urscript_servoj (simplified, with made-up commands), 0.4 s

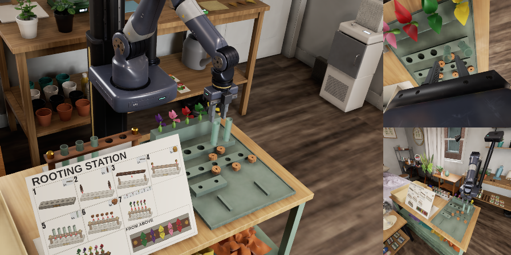R joints -15 35 85 0 59 14, 506 118 145, 0 0 -100, -1 100 0, 39. Torso joints 477. Base. Camera 1536 -715 1019, -67 47 -58, 53 85 8
servoj([-0.2557, 0.6163, 1.4897, 0.0046, 1.0322, 0.2480])
rq_move(165)
set_torso([0.477])
set_base([0.000, 0.000, 0.0000])

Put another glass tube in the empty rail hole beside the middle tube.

servoj([-0.2539, 0.6367, 1.5064, 0.0046, 0.9955, 0.2461])
